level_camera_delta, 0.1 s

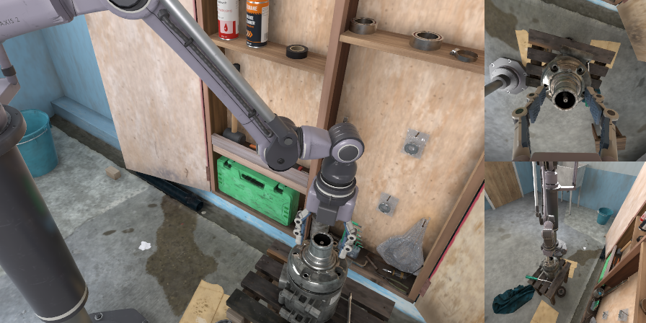R 152 552 434, -1 100 -1, 92 1 -38, 72. Camera 1197, 0 63 78, 100 0 0

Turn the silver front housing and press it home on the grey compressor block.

R500502501500500500500
